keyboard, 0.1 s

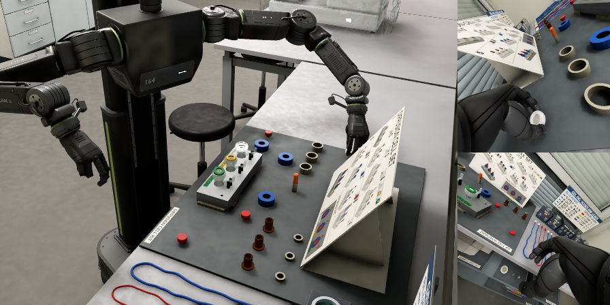R -300 623 858, 0 100 0, 82 0 -57, 42, tips 13 12 105, 20 66 105, 5 67 105, -8 33 55, -18 33 50. L 411 767 1230, 0 100 0, 4 0 100, 23, tips 13 -20 105, 20 -55 105, 5 -57 105, -8 -33 51, -17 -33 46. Base. Camera 1602, 1 54 84, 100 -3 0

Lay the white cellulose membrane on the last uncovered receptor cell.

L> a14 r15 w1 x15 thumb 0 -2 -1 index 0 1 0
